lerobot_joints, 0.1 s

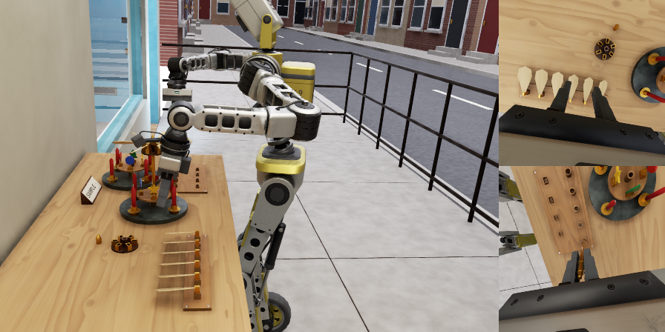R joints 85 43 -88 114 -87 80 -33, 382 -103 195, -5 20 -98, 97 23 0, 9. L joints 109 124 -106 108 -99 81 -4, 223 581 172, 21 4 -98, 18 -98 -1, 40. Torso joints 465. Base. Camera -89 1555 610, 10 -94 -33, -99 -13 5
{"right_j1.pos": 85.3, "right_j2.pos": 43.1, "right_j3.pos": -88.2, "right_j4.pos": 114.4, "right_j5.pos": -87.3, "right_j6.pos": 80.0, "right_j7.pos": -32.7, "right_grip.pos": 8, "left_j1.pos": 108.8, "left_j2.pos": 124.5, "left_j3.pos": -105.9, "left_j4.pos": 108.3, "left_j5.pos": -99.5, "left_j6.pos": 80.9, "left_j7.pos": -4.4, "left_grip.pos": 36, "t1.pos": 464.7, "forward.pos": 0.0, "left.pos": 0.0, "turn_left.pos": 0.0}

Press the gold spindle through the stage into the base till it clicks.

{"right_j1.pos": 89.8, "right_j2.pos": 42.0, "right_j3.pos": -84.5, "right_j4.pos": 113.4, "right_j5.pos": -81.6, "right_j6.pos": 84.9, "right_j7.pos": -31.9, "right_grip.pos": 0, "left_j1.pos": 108.8, "left_j2.pos": 124.5, "left_j3.pos": -106.0, "left_j4.pos": 108.3, "left_j5.pos": -99.4, "left_j6.pos": 80.8, "left_j7.pos": -4.5, "left_grip.pos": 36, "t1.pos": 464.8, "forward.pos": -0.1, "left.pos": 0.0, "turn_left.pos": 0.0}
